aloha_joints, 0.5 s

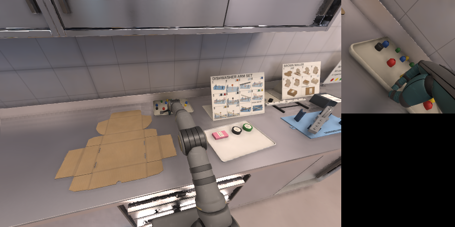R joints -5 52 -9 55 7 25 1, 735 6 16, 20 -1 -98, 98 -6 20, 0, tips 13 34 103, 14 45 104, 5 37 55. Torso joints 463. Base. Camera 25 141 565, 78 -16 -61, -20 -98 0
[-0.081, 0.910, -0.158, 0.956, 0.125, 0.437, 0.009, 0.00, 0.013, 0.034, 0.103, 0.014, 0.045, 0.104, 0.005, 0.037, 0.055, 0.463, 0.000, 0.000, 0.000]

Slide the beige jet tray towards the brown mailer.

[-0.449, 0.908, -0.523, 1.035, 0.028, 0.497, 0.517, 0.00, 0.014, 0.041, 0.101, 0.015, 0.038, 0.101, 0.005, 0.038, 0.053, 0.463, 0.000, 0.000, 0.000]
